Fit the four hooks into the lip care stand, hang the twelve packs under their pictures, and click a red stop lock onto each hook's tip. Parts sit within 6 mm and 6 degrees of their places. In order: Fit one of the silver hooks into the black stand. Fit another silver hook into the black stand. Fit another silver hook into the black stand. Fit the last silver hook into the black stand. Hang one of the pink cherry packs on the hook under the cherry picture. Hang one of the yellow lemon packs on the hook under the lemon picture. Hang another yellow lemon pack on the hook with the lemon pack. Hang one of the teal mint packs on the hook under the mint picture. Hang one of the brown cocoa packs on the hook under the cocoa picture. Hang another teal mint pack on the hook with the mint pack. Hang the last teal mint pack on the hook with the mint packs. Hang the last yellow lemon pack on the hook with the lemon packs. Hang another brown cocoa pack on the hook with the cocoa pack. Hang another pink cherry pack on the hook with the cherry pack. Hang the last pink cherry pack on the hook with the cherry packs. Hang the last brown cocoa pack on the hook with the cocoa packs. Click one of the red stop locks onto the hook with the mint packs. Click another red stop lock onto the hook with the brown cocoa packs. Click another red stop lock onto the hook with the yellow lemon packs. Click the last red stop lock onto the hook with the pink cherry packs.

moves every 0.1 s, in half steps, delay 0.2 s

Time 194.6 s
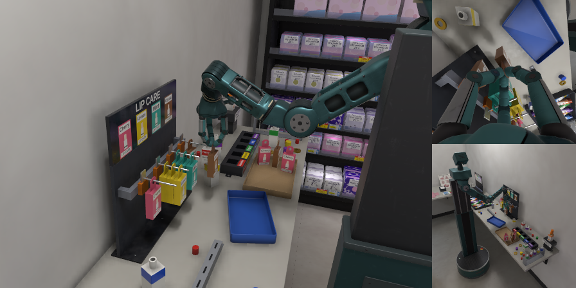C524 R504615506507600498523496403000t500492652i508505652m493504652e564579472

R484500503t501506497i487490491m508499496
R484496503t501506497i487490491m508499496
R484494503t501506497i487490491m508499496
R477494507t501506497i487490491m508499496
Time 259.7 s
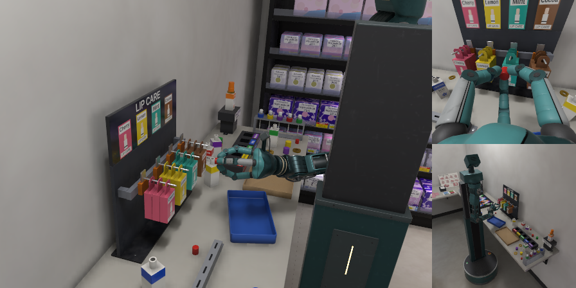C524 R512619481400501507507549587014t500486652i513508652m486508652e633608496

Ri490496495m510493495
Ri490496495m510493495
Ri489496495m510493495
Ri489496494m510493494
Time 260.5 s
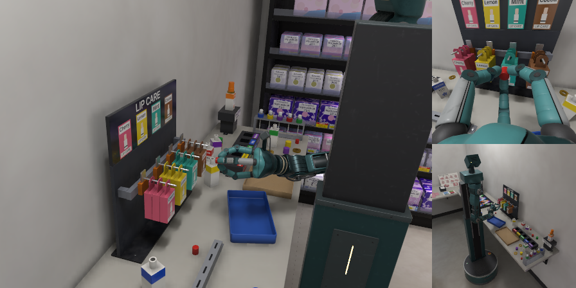C524 R512619481400501507506550587014t500486652i513508652m486508652e633607497

R461498503i489496495m510493495
R473500506i489496495m510493494
R488502505i489496495m510493494
R497500501i489496495m510493494
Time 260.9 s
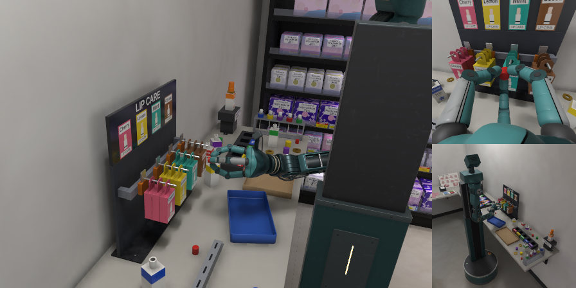C524 R505619481400501507506549587014t500486652i514508652m486508652e627608496

Ri489496495m510493495
Ri489496495m510493495
Ri489496495m510493495
Ri489496495m510493494
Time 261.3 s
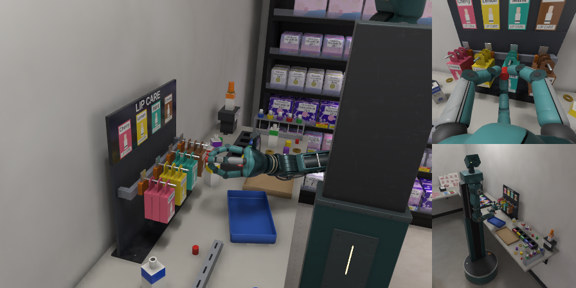C524 R505619481400501507506549587014t500486652i514508652m486508652e626608496

Ri489496495m510493494
Ri490496495m510493494
R500500500i490496495m510493494
R495500503i489496495m510493494
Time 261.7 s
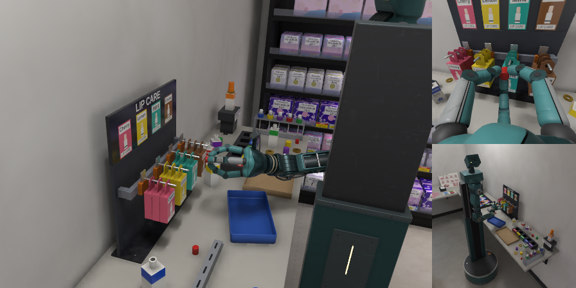C524 R505619481400501507506549587014t500486652i514508652m486508652e627608496

R492498504i489496495m510493494
R490498505i490496495m510493494
R490498505i490496495m510493495
R490500505499500497500i490496495m510493495
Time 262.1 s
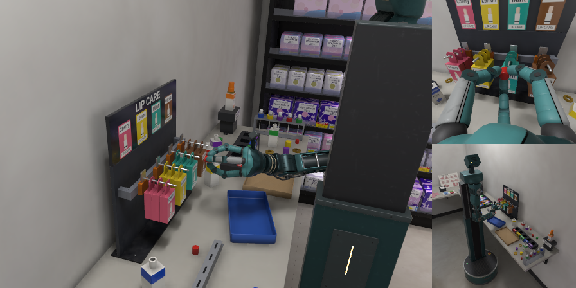C524 R503619482400501507506549587014t500486652i514508652m486508652e625608496

R490498505i490496495m510493494
R490498505i490496495m510493494
R488498505i490496495m510493494
R489500503i490496495m510493494
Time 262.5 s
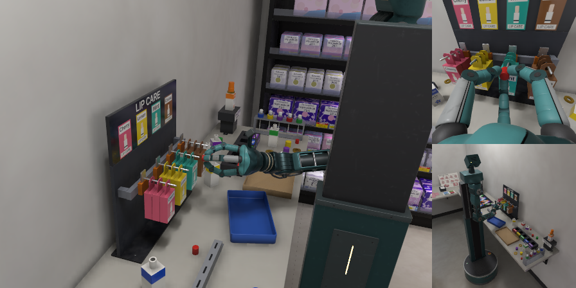C524 R501619483400502507507550586014t500486652i514508652m486508652e624608496

R489500503i490496495m510493494
R489500503i490496495m510493494
R489498503i490496495m510493494
R491500503i490496495m510493495
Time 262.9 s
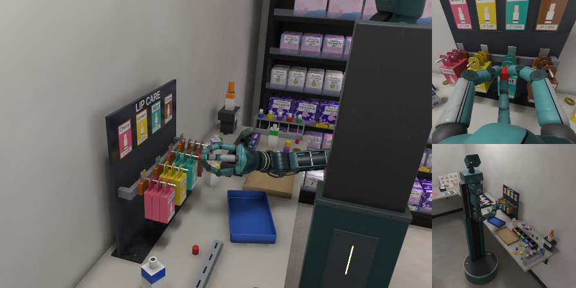C524 R499619484400502507507550586014t500486652i514508652m486508652e621608496

R491500503i490496495m510493495
R489498503i490496495m510493494
R487498502i490496495m510492494
R489500503i490496496m510493495
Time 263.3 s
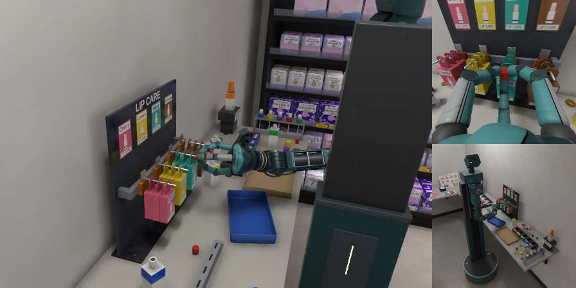C524 R497619485400502507507550586014t500486652i514508651m486508652e619608496

Ri490496496m509493495
Ri490496496m510493495
Ri490496496m510493495
R496502501i490496496m510493495
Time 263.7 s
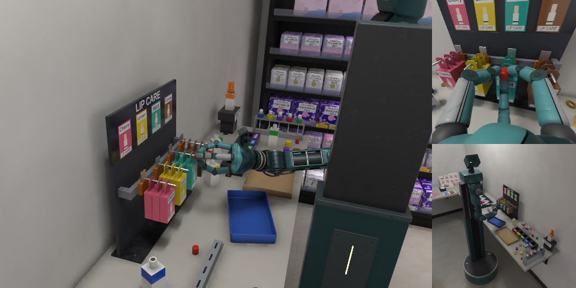C524 R496618485400502507507550586014t500486652i514508651m486508652e618608496

Ri490496496m510493495
R495502503i490496496m510493495
Ri490496496m510493495
Ri490496496m510492495
Ri490496496m510492495
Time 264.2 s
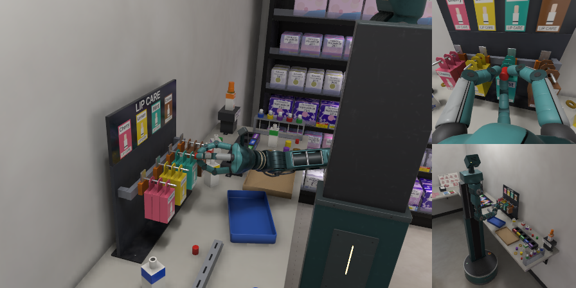C524 R496618485400502507507550586014t500486652i514508651m486508652e618608496

Ri490496496m510492495
R499502502i490496495m510492494
R502502501i490496496m510492494
R504502499i490496496m510492494
R505500497i491496496m510492494
R505500497i490496495m510492494
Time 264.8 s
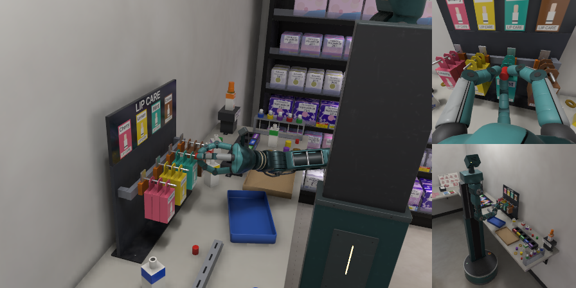C524 R497619485400502507507550586014t500486652i514508652m486508652e619608496

Ri490496495m510492494
Ri490496496m510492494
Ri491496496m510492494
Ri491496496m510492494
Ri490496496m510492494
Ri491496496m510492494
R500500500i491496496m510492494
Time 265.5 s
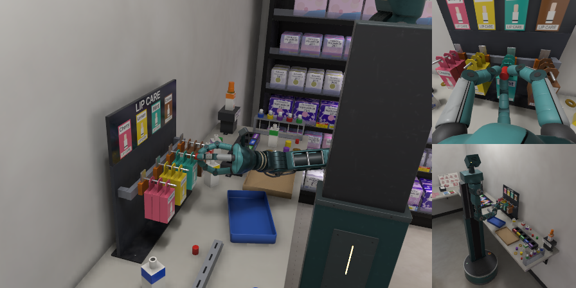C524 R497619485400502507507550586014t500486652i514508652m486508652e619608496

R497502501t500507497i492496496m508493495
R495502503t500503499i497498499m504497498
Rt500499500i501500500m499500500
Rt500499500
Rt500498500i502501500m499501500
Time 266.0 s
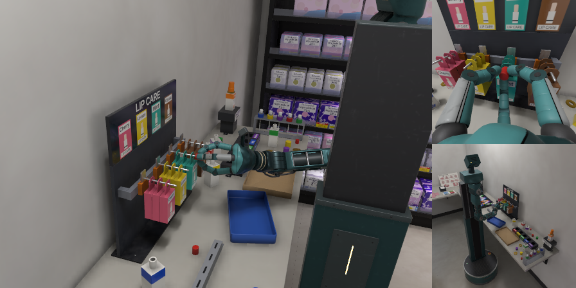C524 R497619485400502507507550586016t500485653i514508652m485508652e618608496

Rt500498500i502501500m498501500
Rt500495500i504502500m496502500
Rt500494499i504502500m496502500
hold
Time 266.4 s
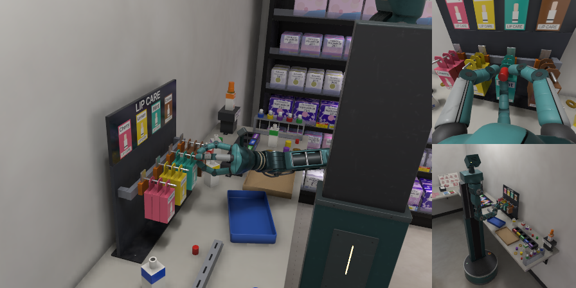C524 R496619485400502507507550586021t500482653i516509652m484509652e618608496

Rt500498500
hold
hold
R509500497
R523500494
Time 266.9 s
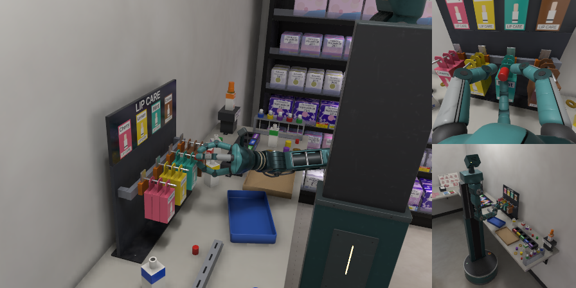C524 R496619485400502507507550586029t500477652i520511652m480511652e618608496

R539500489
R552500487502500501500t500497500i503502500m497502500
R554502489506498502500
R545504495510500501500
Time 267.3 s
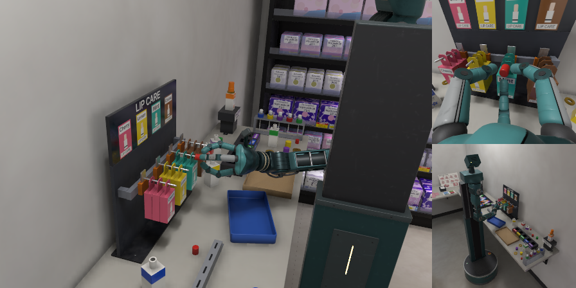C524 R502619483400502507507550586029t500477652i520511652m480511652e626608496

R537506503516500501500
R531506508520500502500
R527508515524500503500
R524508518527500502500
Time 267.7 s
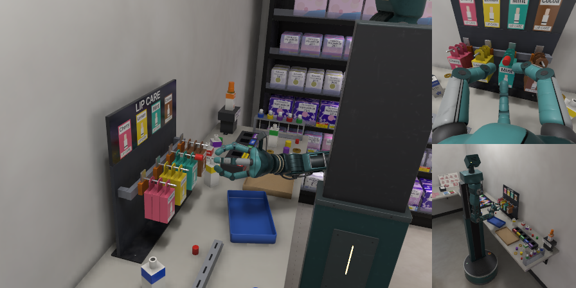C524 R511620483400501507506541591036t500474652i523513652m477513652e634607496

R520508523530502503500
R517508526532502504500
R514510529533502502500
R510508535535502501500
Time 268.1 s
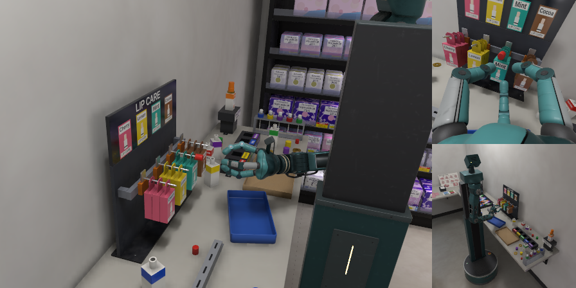C524 R516622487400497507506522597036t500474652i523513652m477513652e638607494

R508508536537502501500
R507508538537504501500
R508508542537504501500
R507508544538502499500
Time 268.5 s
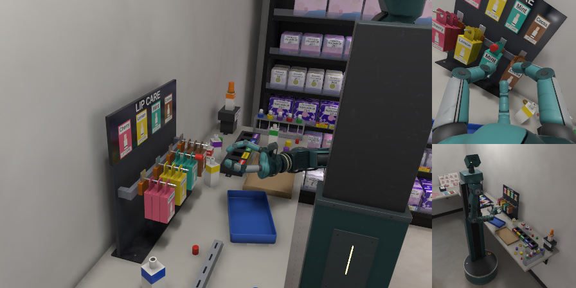C524 R519623494400494507507495600036t500474652i523513652m477513652e638607491

R509506547536502499500
R508504549538502499500
R509504551539502497500
R509504551539502495500
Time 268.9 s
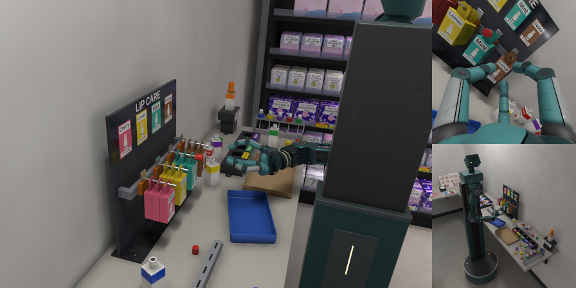C524 R520625502401492507509472595036t500474652i523513652m477513652e637607488

R511502554537502495500
R514502557537502495500
R518502558537502495500
R518500558538502493500
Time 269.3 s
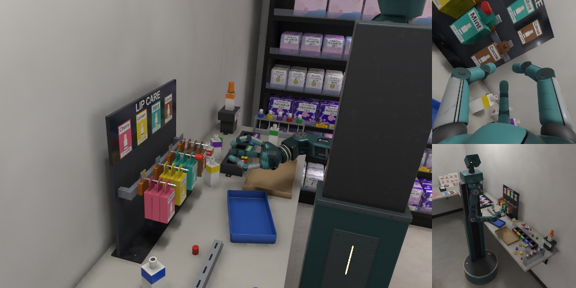C524 R523626515400494505508443581036t500474652i523513652m477513652e633607486

R521500561536500490500
R523498562536500490500
R527500561535500488500
R528498563536500486500
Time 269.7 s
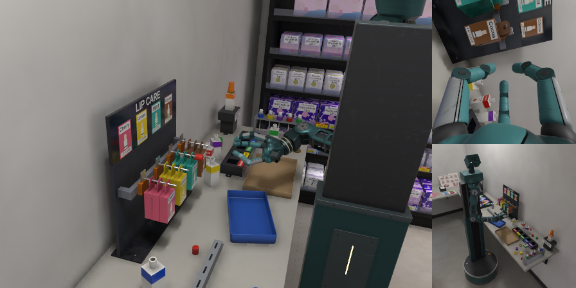C524 R527626528400498504504422562036t500474652i523513652m477513652e629608487

R534498565536498486500
R537500564534498483500
R539500564533498481500
R541500565533496481500
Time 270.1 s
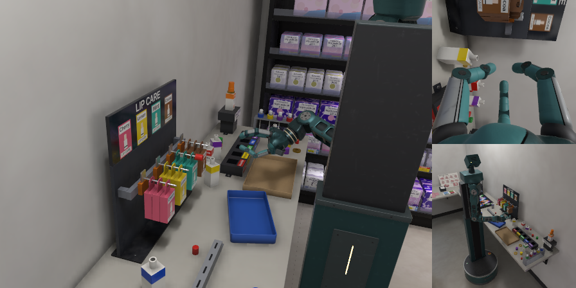C524 R534626541400507503495408539036t500474652i523513652m477513652e624608490

R544502566532496478500
R547506565530496478500
R549508565529496475500
R551508566527496473500
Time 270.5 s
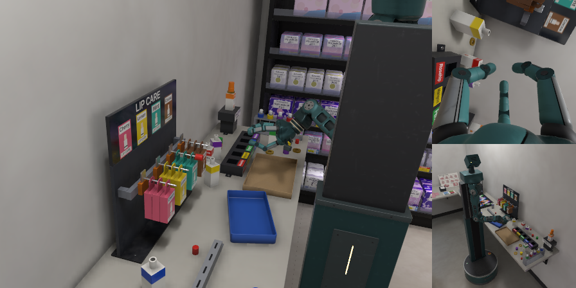C524 R544627555402521504479403516036t500474652i523513652m477513652e621608497

R553508567525494472500
R553508565523494472500
R555510565522494469500
R558510564521494467500
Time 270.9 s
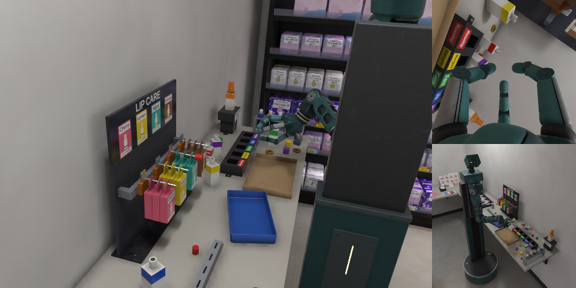C524 R555629569408539505461408496036t500474652i523513652m477513652e619608505

R556508563517494466500
R556508562515494465500
R556508562513492464500
R556506562513492464500
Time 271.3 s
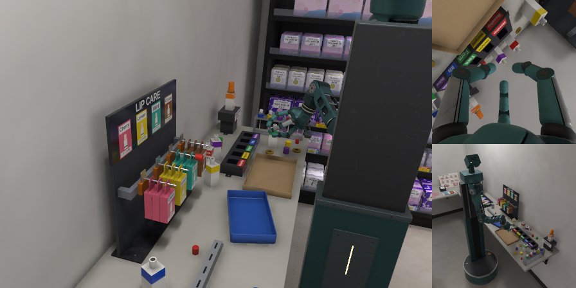C524 R568632583420559508441422482036t500474652i523513652m477513652e617606516

R555506559511494464500
R554506556509494463500
R550504555507494463500
R547504552506494462500
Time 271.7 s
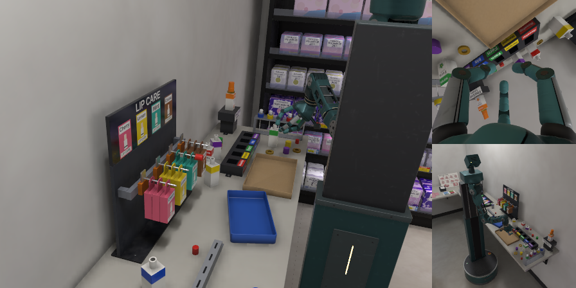C524 R581634596437577509424442472036t500474652i523513652m477513652e615602526

R543504549504494461500
R542504547503494463500
R539504542502494465500
R536504538502496467500
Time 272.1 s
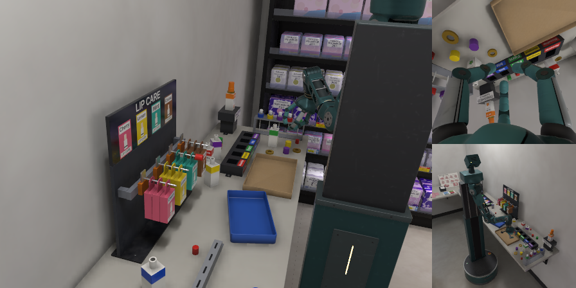C524 R591635607460591509412466466036t500474652i523513652m477513652e612598536

R532502533503496470500
R527500527502496473500
R520500523501496477500
R514500517499498483500
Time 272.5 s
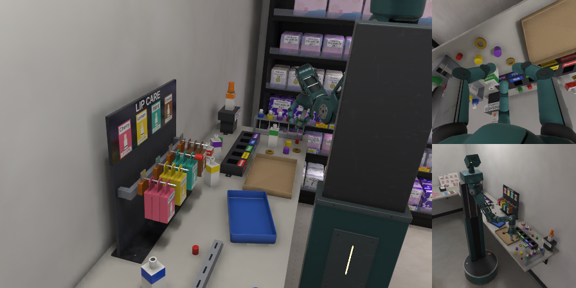C524 R600636615482598509408487462036t500474652i523513652m477513652e609594541

R508500509
R504500501501500498500
hold
R500500500
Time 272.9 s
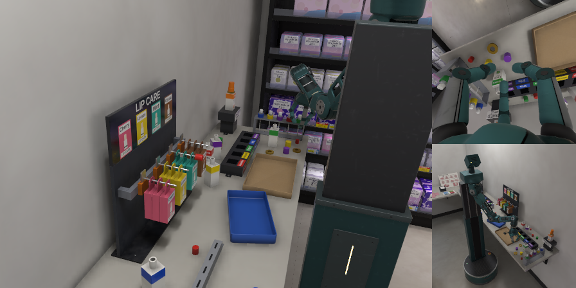C524 R603636618492599509408496461036t500474652i523513652m477513652e608593543

hold
B501500500
B509500501
R500500500 B523500502
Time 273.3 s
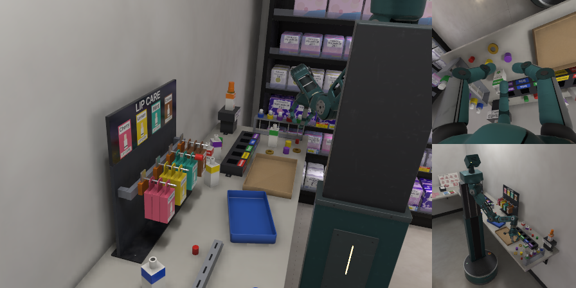C524 R603636618492599509408496461036t500474652i523513652m477513652e608593544

B538500503
B550500503
B556500504
B555500505
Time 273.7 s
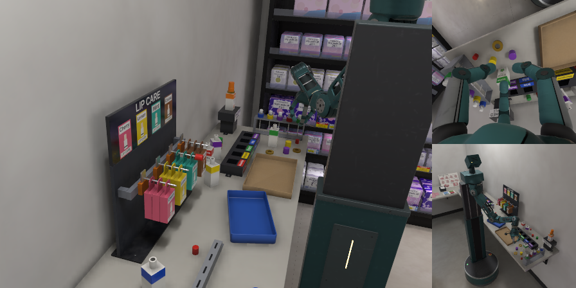C524 R605635627492599510408496461036t500474652i523513652m477513652e612593557

B549500505
B538500503
B523500502
hold
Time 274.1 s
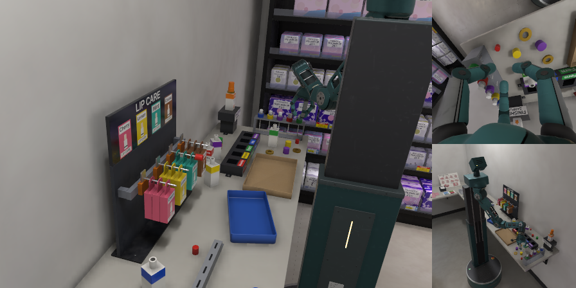C524 R610637651491599508409496460036t500474652i523513652m477513652e617593577

hold
hold
hold
hold
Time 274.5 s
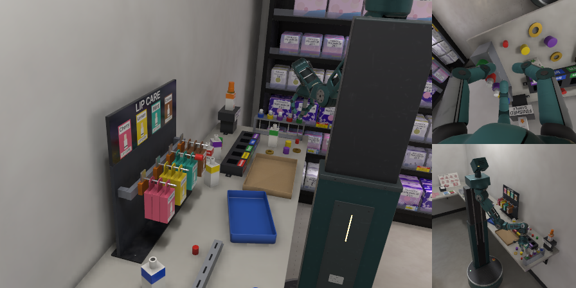C524 R610636653492599509409496459036t500474652i523513652m477513652e617593579

hold
R506516508
R510532507
R508560502
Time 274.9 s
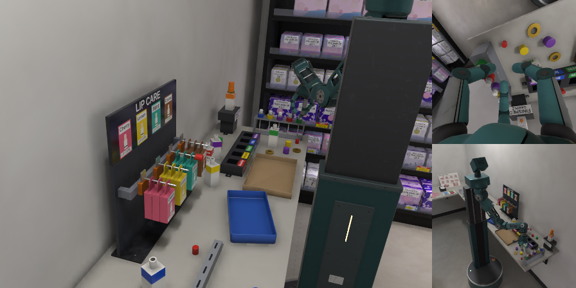C524 R611637653492599509409496459036t500474652i523513652m477513652e618593579

R502582501
R500586500
R500574500
R500554500
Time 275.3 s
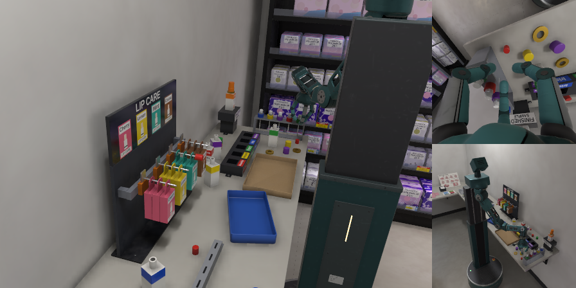C524 R612650654492599509409496459036t500474652i523513652m477513652e618593579

R500534500
R501514498
hold
hold
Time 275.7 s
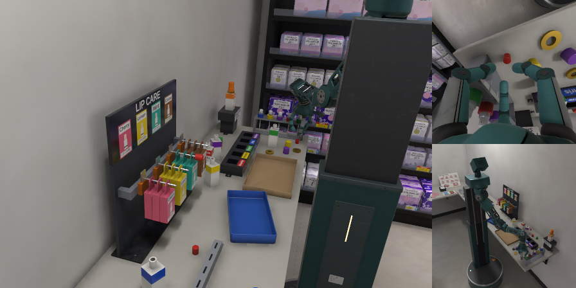C524 R612661654492599509409496459036t500474652i523513652m477513652e618593579

hold
hold
R500520494
R499538489
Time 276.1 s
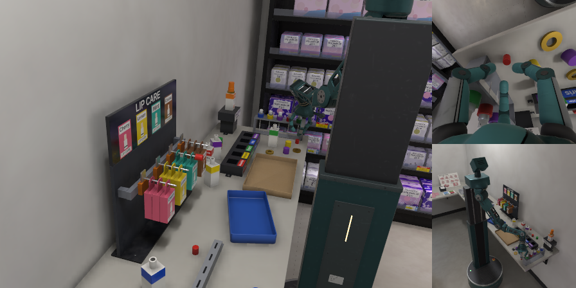C524 R612661654492599509409496459036t500474652i523513652m477513652e618593579

R499544489
R499538496
R500530500
R499520502
